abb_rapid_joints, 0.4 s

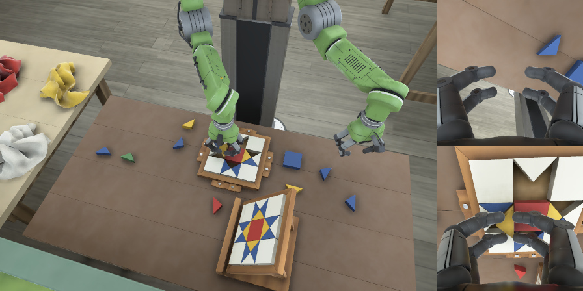R joints -31 2 22 68 144 112 86, 432 16 43, 0 0 -100, 1 100 0, 10, tips 19 -14 131, 18 11 130, -18 11 131, -18 -12 131. L joints 40 -27 58 60 144 112 -144, 351 422 79, 0 0 -100, 39 -92 0, 39, tips 18 27 131, 18 -28 131, -18 -28 130, -18 28 131. Torso joints 845. Base. Camera 950 181 914, -51 -18 -84, -27 96 -4
T_ROB_R: MoveAbsJ [-31.2,1.6,21.6,68.4,143.6,111.6,85.6], vmax, fine, tool0;
T_ROB_R: g_MoveTo 9.5;
T_ROB_R: Set_thumb [18.8,-14.5,130.8];
T_ROB_R: Set_index [18.4,11.0,130.5];
T_ROB_R: Set_middle [-18.4,11.2,130.8];
T_ROB_R: Set_ring [-18.4,-12.4,130.8];
T_ROB_L: MoveAbsJ [39.8,-26.8,58.3,60.5,143.6,112.0,-143.6], vmax, fine, tool0;
T_ROB_L: g_MoveTo 39.3;
T_ROB_L: Set_thumb [18.4,27.5,130.8];
T_ROB_L: Set_index [18.4,-27.8,130.7];
T_ROB_L: Set_middle [-18.4,-27.9,130.4];
T_ROB_L: Set_ring [-18.4,28.1,130.6];
Set_torso [844.7];
Set_base [0.0,0.0,0.0];

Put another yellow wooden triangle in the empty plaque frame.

T_ROB_R: MoveAbsJ [-31.3,2.0,21.0,67.9,144.1,110.8,86.6], vmax, fine, tool0;
T_ROB_R: g_MoveTo 0.0;
T_ROB_R: Set_thumb [18.6,-9.2,127.6];
T_ROB_R: Set_index [18.4,2.5,125.5];
T_ROB_R: Set_middle [-18.4,1.8,125.4];
T_ROB_R: Set_ring [-18.4,-2.4,124.7];
T_ROB_L: g_MoveTo 39.6;
T_ROB_L: Set_thumb [18.4,27.3,130.8];
T_ROB_L: Set_index [18.4,-27.5,130.8];
T_ROB_L: Set_middle [-18.4,-27.4,130.5];
T_ROB_L: Set_ring [-18.4,27.7,130.7];
Set_base [-0.1,-0.1,0.0];
